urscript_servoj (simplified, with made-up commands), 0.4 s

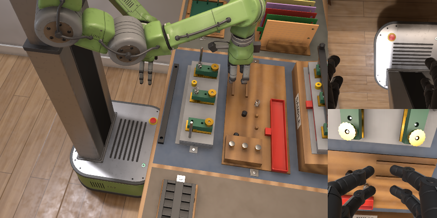R joints -19 -20 64 64 133 129 56, 468 -70 918, 9 2 -100, -11 99 1, 23, tips 18 -19 146, 18 20 147, -18 20 146, -18 -19 147. L joints -22 -31 -10 93 164 61 -85, 126 179 602, 0 0 -100, 0 -100 0, 126, tips 18 74 147, 18 -74 147, -18 -74 147, -18 74 147. Torso joints 778. Base. Camera 357 -750 1692, -10 55 -83, 99 17 -1
right: servoj([-0.3235, -0.3556, 1.1202, 1.1161, 2.3270, 2.2474, 0.9728])
right: rq_move(208)
right: set_thumb([0.018, -0.019, 0.146])
right: set_index([0.018, 0.020, 0.147])
right: set_middle([-0.018, 0.020, 0.146])
right: set_ring([-0.018, -0.019, 0.147])
left: servoj([-0.3762, -0.5378, -0.1792, 1.6284, 2.8543, 1.0669, -1.4815])
left: rq_move(0)
left: set_thumb([0.018, 0.074, 0.147])
left: set_index([0.018, -0.074, 0.147])
left: set_middle([-0.018, -0.074, 0.147])
left: set_ring([-0.018, 0.074, 0.147])
set_torso([0.778])
set_base([0.000, 0.000, 0.0000])

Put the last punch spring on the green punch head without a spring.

right: servoj([-0.2476, -0.1620, 1.0906, 0.8575, 2.4121, 2.1745, 0.3078])
set_base([0.000, 0.000, 0.0004])
